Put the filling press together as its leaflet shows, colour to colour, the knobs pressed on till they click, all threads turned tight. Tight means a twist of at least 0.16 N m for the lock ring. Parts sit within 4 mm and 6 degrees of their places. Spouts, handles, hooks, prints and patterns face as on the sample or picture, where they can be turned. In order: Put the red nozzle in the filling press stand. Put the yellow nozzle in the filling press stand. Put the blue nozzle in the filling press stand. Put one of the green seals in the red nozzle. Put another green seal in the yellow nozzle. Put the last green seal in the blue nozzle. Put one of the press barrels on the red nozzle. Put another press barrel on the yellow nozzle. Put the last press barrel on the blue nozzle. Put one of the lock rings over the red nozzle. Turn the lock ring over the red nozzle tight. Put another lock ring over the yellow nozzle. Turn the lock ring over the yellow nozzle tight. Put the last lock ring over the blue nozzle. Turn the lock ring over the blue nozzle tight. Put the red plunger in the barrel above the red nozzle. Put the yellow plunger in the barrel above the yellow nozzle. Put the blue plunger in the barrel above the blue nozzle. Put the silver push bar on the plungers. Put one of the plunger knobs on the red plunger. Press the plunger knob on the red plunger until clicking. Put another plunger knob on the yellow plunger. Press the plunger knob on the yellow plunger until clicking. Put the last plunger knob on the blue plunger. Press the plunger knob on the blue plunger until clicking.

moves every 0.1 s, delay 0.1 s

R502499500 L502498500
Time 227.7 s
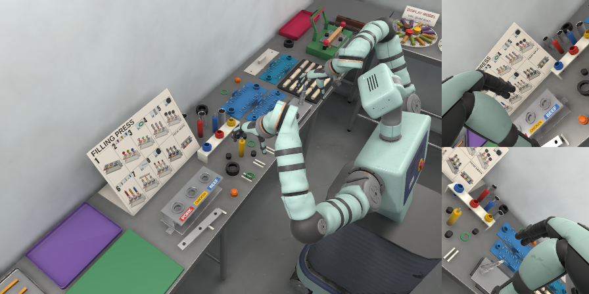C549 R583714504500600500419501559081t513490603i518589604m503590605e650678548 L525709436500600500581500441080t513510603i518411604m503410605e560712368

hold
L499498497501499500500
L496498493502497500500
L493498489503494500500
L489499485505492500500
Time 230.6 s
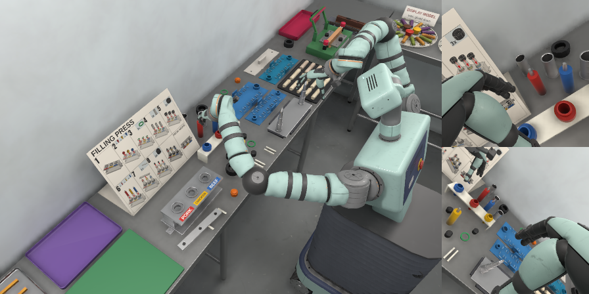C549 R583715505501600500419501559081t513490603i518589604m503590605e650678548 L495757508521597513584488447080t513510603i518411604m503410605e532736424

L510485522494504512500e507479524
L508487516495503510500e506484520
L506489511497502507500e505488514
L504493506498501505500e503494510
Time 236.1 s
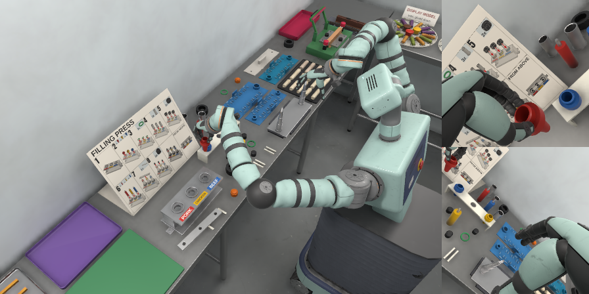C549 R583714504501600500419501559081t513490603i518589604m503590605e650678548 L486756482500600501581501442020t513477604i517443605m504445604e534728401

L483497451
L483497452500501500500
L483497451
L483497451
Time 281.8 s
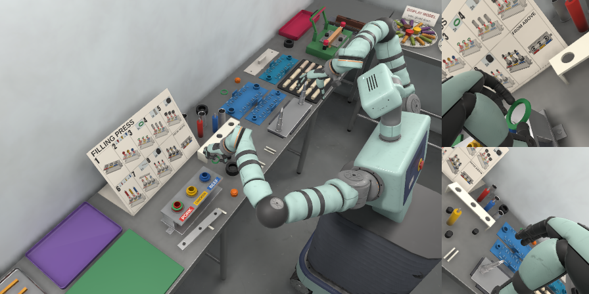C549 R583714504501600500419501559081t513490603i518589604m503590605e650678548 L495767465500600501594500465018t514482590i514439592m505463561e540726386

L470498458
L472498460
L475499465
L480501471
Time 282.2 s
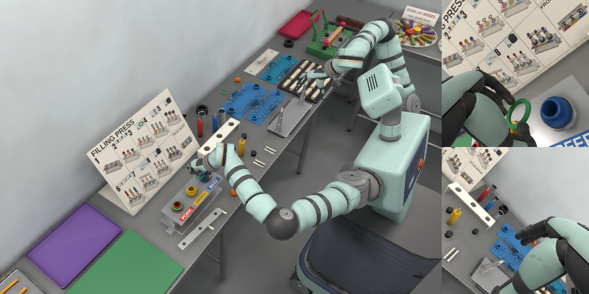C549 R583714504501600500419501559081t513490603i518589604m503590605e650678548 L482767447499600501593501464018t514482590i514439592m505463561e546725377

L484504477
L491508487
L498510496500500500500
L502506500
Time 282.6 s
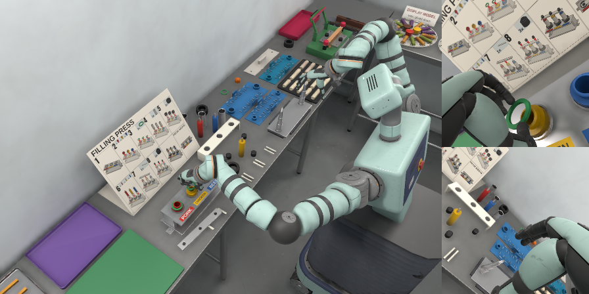C549 R583714504501600500419501559081t513490603i518589604m503590605e650678548 L476771439499600500593501464018t514482590i514439592m505463561e547725374

hold
hold
hold
L501498500
hold
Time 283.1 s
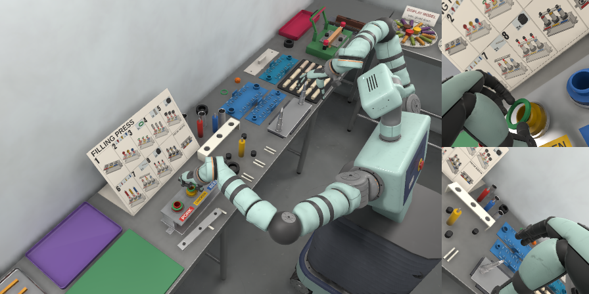C549 R583714504501600500419501559081t513490603i518589604m503590605e650678548 L476772439500600501593501464018t514482590i514439592m505463561e547725374

L501498501
Lt500502501i500498500m500500502
hold
Lt500502500
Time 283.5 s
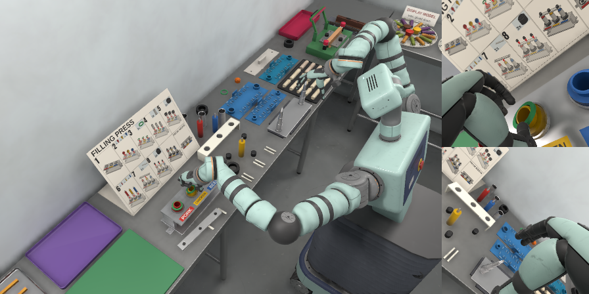C549 R583714505501600500419501559081t513490603i518589604m503590605e650678548 L476772439500600501593501464019t514482591i514439592m505463562e547726374

hold
hold
hold
L497499501
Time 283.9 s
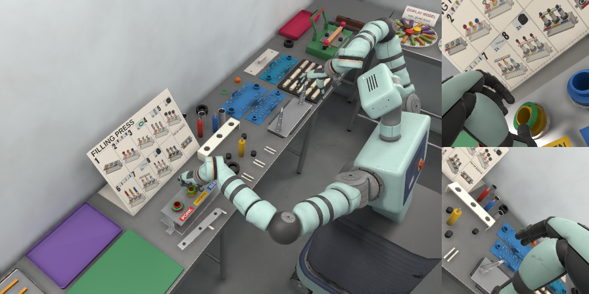C549 R583714504501600500419501559081t513490603i518589604m503590605e650678548 L476772439500600501593501464021t514484590i514438592m505463563e547726374

L494500502
L496500502
hold
hold
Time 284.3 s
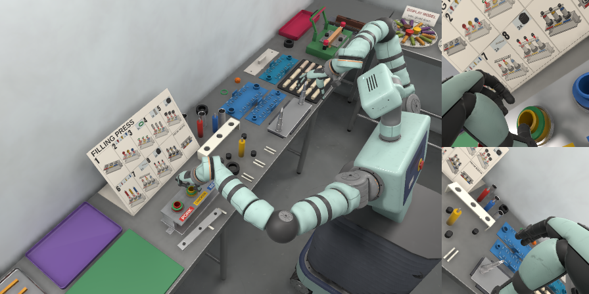C549 R583715505501600500419501559081t513490603i518589604m503590605e650678548 L473773440500600501593500464021t514484590i514438592m505463563e546726375

hold
Ri499500500m500496500
Ri498500500m500476497
Ri496500500m501455480
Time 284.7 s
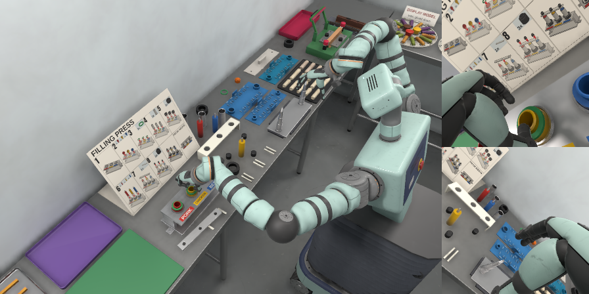C549 R583714504501600500419501559081t513490603i517589604m503587605e650678548 L474772440500600501593501464021t514484590i514438592m505463563e546726375

Ri496500500m501455466
Rm501473462
Rm501490477
Rm501498490
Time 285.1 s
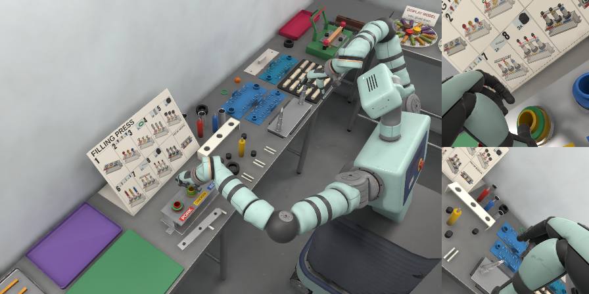C549 R583714504501600500419501559061t513490603i513588604m505537569e650678548 L474772440500600501593501464021t514484590i514438592m505463563e546726375

Rm500500496
R502499501t500502501i500498501m500500498 L502497500
R505499508500502500500t500507501i500493499 L505490499
R509498517500503500500t500510498i500488494 L509482497
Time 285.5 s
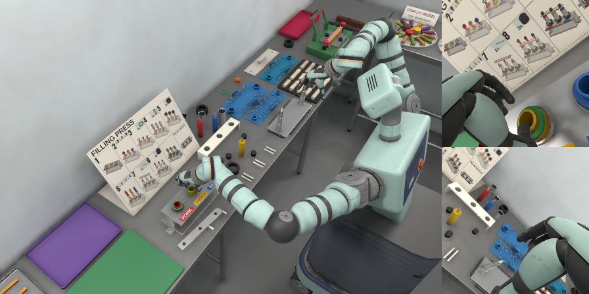C549 R583715505501600500419501559059t513490604i513586605m505537563e650678548 L474772439500600500593501464021t514484590i514438592m505463563e546726375

R514498526500505500500t500512494i500487489 L518473494
R517499534500507500500i499490488 L527467490
R519498540500509501500i500497494e522510522 L532463487
R520498544501509500500t497498492i500498496e522514524 L535462486
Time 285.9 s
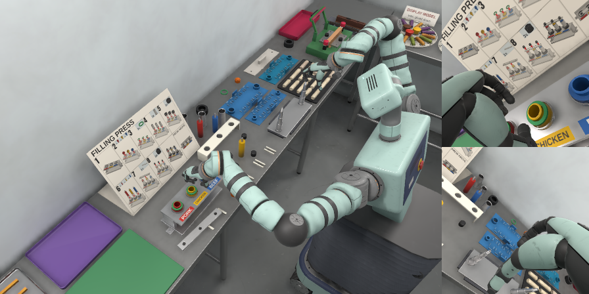C549 R589714518500600500425500566032t516509604i513570594m505537562e657679554 L482760436499600501593501464021t514484590i514438592m505463563e551722371

R519499542501509500500 L536461486
R517499538500508500500t499498490 L536462486
R515498531500507500500t499501493 L534464486
R513498525501506500500t499502498i500499500 L532466487
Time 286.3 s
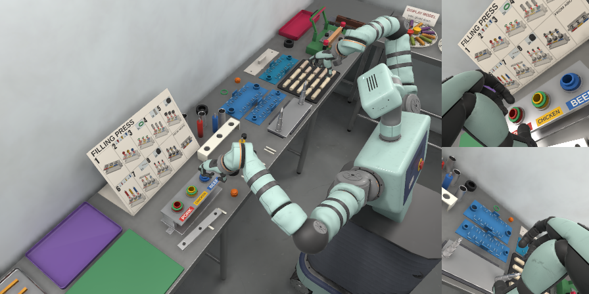C549 R596714535500600499434500575033t513507595i513569591m505537562e668684563 L497744430499600501593501464021t514484590i514438592m505463563e562716363

R510499519501504500500t500507501i501493499m500500498 L527471489
R507499514501503500500t500501498i500501500m501500500 L522477491
R504499508t500500497m500500501 L516483494499500499500
Rm500500501 L512487496
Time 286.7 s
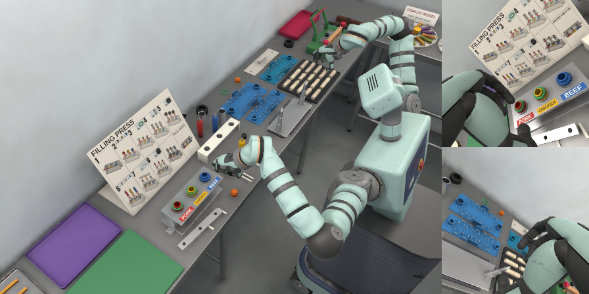C549 R599714543500600500439500579028t513511593i513566591m506537562e674687566 L508733426499600500593501464021t514484590i514438592m505463563e569714358

L507492497
hold
hold
hold
hold
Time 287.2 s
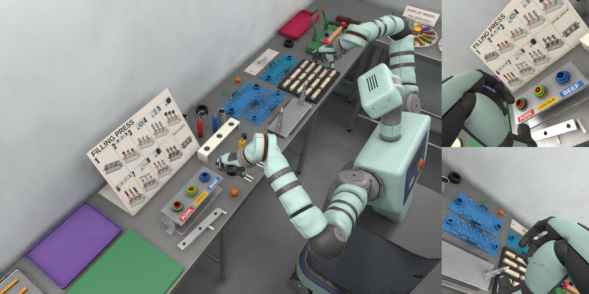C549 R599714543500600500439500579031t513509591i513569591m505537563e675687566 L510731425500600500593500464021t514484590i514438592m505463563e570713358

hold
R503498500
R503497500
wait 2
L502497500
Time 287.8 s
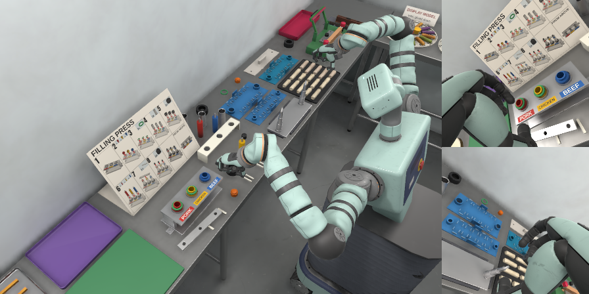C549 R600714543500600500439499579031t513509591i513569591m505537563e675687566 L510731425500600500593500464021t514484590i514438592m505463563e570713358

R503493499e500496500 L503492500e501493500
R504484498e502487497 L503483499501500500500e507477500
R504476498e504479495 L504476498501500501500e509467500
R504474499e503476495 L504474499e506466501
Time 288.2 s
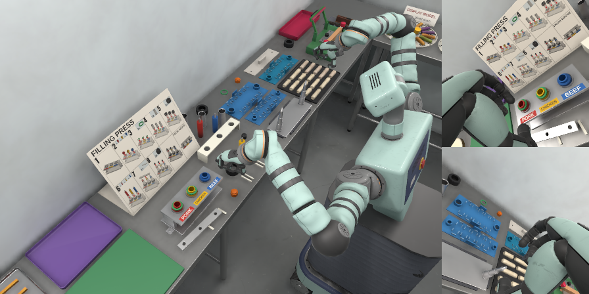C549 R600709543500600501439499579031t513509591i513569591m505537563e676684565 L510726424500600501593501464021t514484590i514438592m505463563e572709358

R502476500e502477496 L502475500500500500500e502469502
R499482502e501479497 L499481502e500472502
R497489503e501482499 L498489502e500475501
R498497503e499491501 L498497502500500499500e501482502
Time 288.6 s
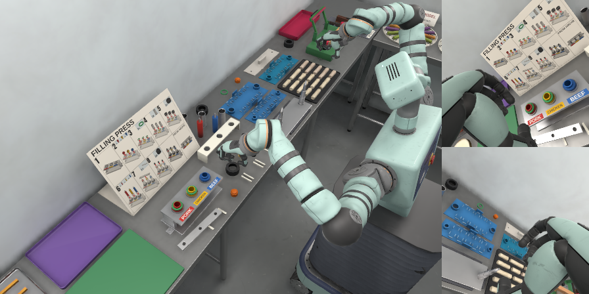C549 R601700543500600500439500579031t513509591i513569591m505537563e677673563 L511717424499600500593501464021t514484590i514438592m505463563e575695358

Re499499501 L500501501
R501500501
hold
R502497500500500500500
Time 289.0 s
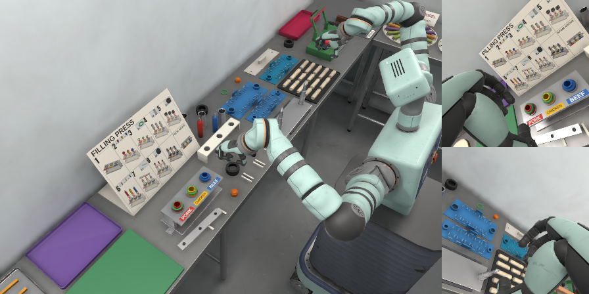C549 R600700543500600500439500579031t513509591i513569591m505537563e677671563 L510717425501600500593500464021t514484590i514438592m505463563e575690358

hold
B503505502
B509512506
B515520510
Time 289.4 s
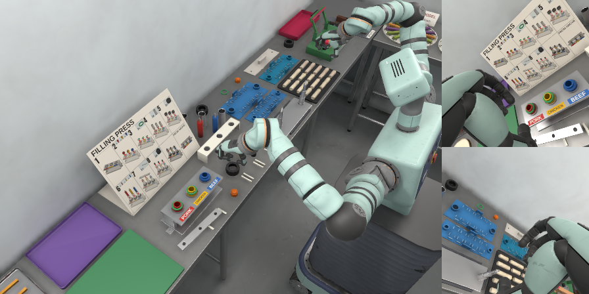C549 R599700543500600500438500579031t513509591i513569591m505537563e676671563 L510716424500600500593500464021t514484590i514438592m505463563e575690358

B521528514
B526535518
L498500497500500500500 B530541521
B533546523
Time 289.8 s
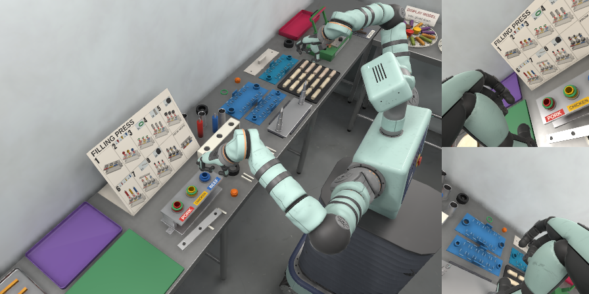C549 R577700535500600500435500576031t513509591i513569591m505537563e657671559 L494717412500600500595500469021t514484590i514438592m505463563e564690350

B536550525
B538552526
B539554527
B539554527
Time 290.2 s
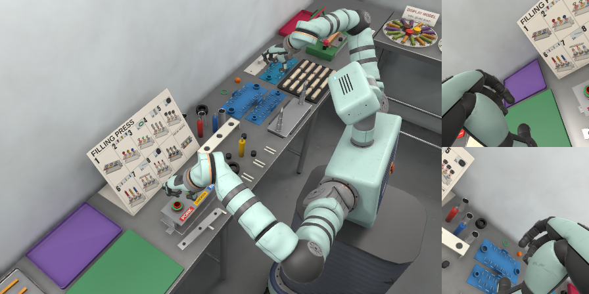C549 R545700518500600500429500570031t513509591i513569591m505537563e624671549 L471717389500600500597500476021t514484590i514438592m505463563e547690334

B538553526
B537551525
B534547523
B531542521
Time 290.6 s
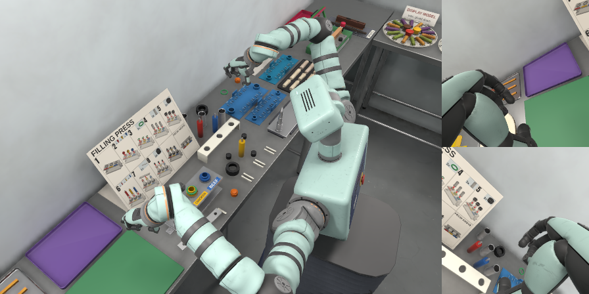C549 R512700499500600501424500564031t513509591i513569591m505537563e588671536 L449717364500600500599500484021t514484590i514438592m505463563e530689315

B527536519
B522529515
B516522511
B511515507
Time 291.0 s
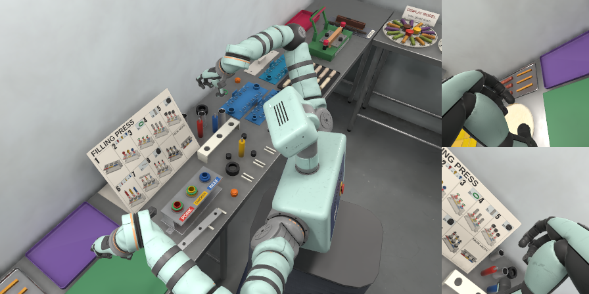C549 R492700485500600501420500560031t513509591i513569591m505537563e564671525 L436717347500600500599500489021t514484590i514438592m505463563e518689301

B505507504
hold
R503499502
hold
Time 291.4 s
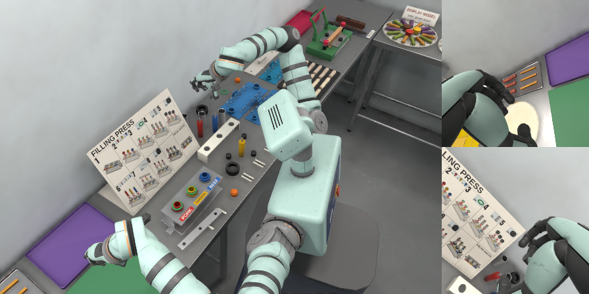C549 R489700482500600500420500559031t513509591i513569591m505537563e559671522 L434717344500600500600500490021t514484590i514438592m505463563e516689298

hold
hold
hold
hold
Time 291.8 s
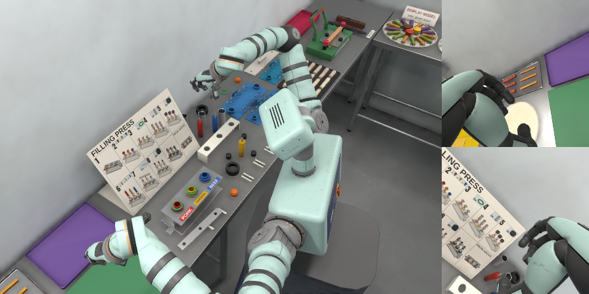C549 R489700482500600500420500560031t513509591i513569591m505537563e558671522 L434717344500600500600500490021t514484590i514438592m505463563e515690298

hold
hold
R503505509500502500500
R503512518500504500500
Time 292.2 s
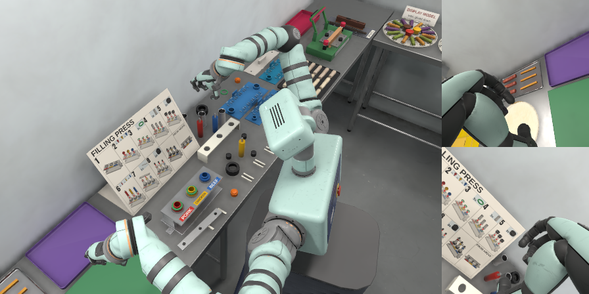C549 R489700483500600500420500560031t513509591i513569591m505537563e558671522 L434717344500600500600500490021t514484590i514438592m505463563e515690298

R505518527500506500500
R506523535500508500500
R507527541500510500500
R508529543500510500500
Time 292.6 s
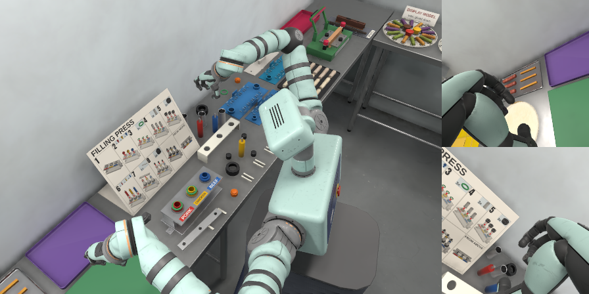C549 R490710496500600500427500568031t513509591i513569591m505537563e563676528 L434717344500600500600500490021t514484590i514438592m505463563e515690298

R508529544500510500500
R508530544500510500500
R507530543501511500500
R507529543501511500500
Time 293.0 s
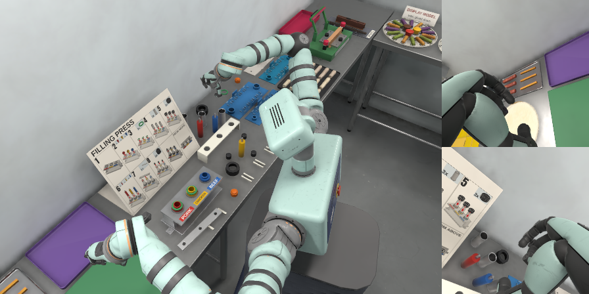C549 R493724515500600500438500578031t513509591i513569591m505537563e571685535 L434717344500600500600500490021t514484590i514438592m505463563e515690298

R507530543500510500500
R507530543500510500500
R507529544501511501500
R507529544501510501500
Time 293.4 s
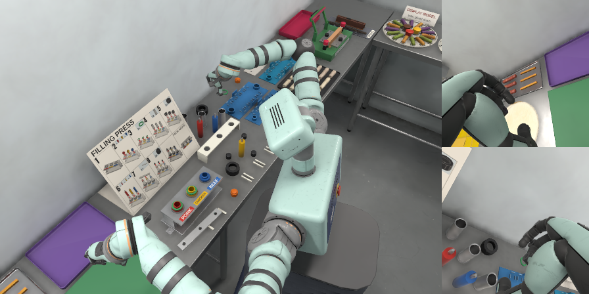C549 R496737534500600500451500587031t513509591i513569591m505537563e578693539 L434717344500600500600500490021t514484590i514438592m505463563e515690298

R507530543500510500500
R507530543500510500500
R507529543501510500500
R507529543501511501500
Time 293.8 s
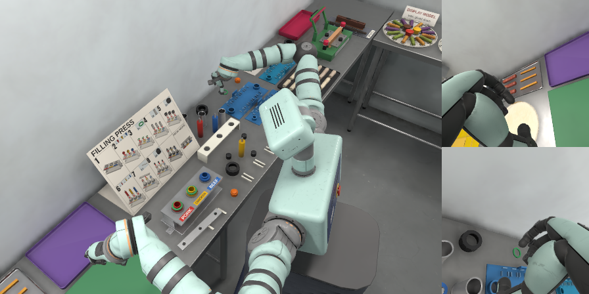C549 R499751554500600500466501594031t513509591i513569591m505537563e581698541 L434717344500600500600500490021t514484590i514438592m505463563e515690298

R506529543501511501500
R506529542501510500500e489505502
R506529542501510500500
R506529543501510501500
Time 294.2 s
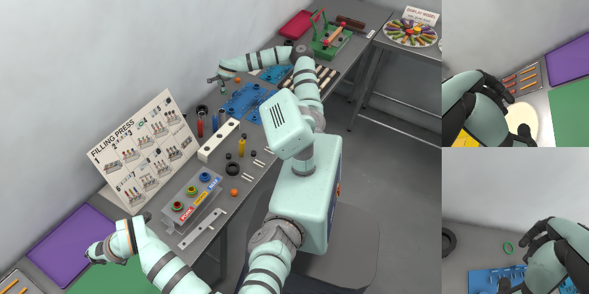C549 R501765573501600500481500598031t513509591i513569591m505537563e579702542 L434717345500600500600500490021t514484590i514438592m505463563e515690298

R506530543500510501500
R505529542500510501500
R505527540501510501500
R504524536501509501500
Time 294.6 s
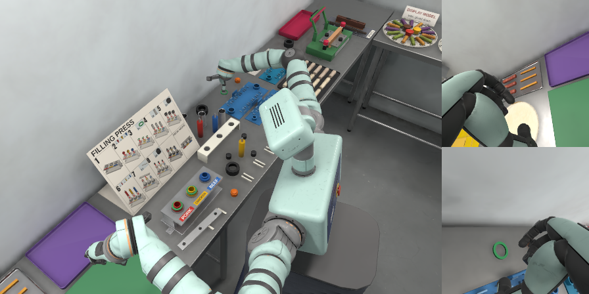C549 R504779592500600499497501600031t513509591i513569591m505537563e572707544 L434717345500600500600500490021t514484590i514438592m505463563e515690298

R503520529501507500500
R503516523501506500500
R502511517501504501500
R501507511501503501500
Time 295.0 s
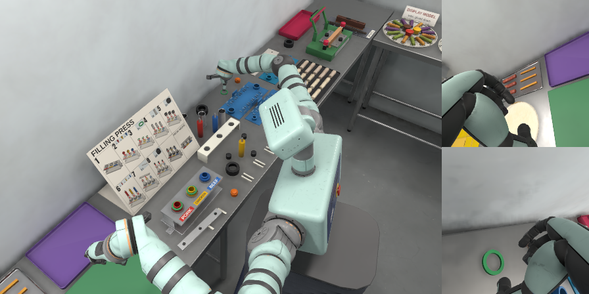C549 R506788605501600500507500600031t513509591i513569591m505537563e563714544 L434717345500600500600500490021t514484590i514438592m505463563e515690298

R500503505
hold
R500498499
hold
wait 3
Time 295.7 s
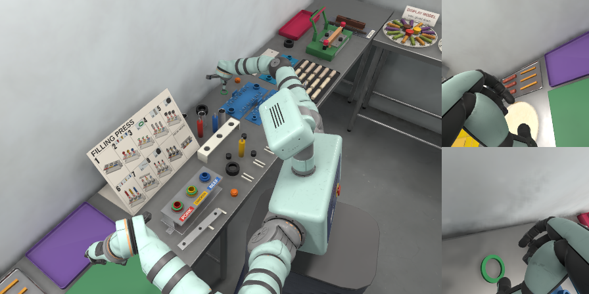C549 R506790607500600501509499600031t513509591i513569591m505537563e561717544 L434717345500600500600500490021t514484590i514438592m505463563e515690298

R500498498
hold
hold
hold
R501507500
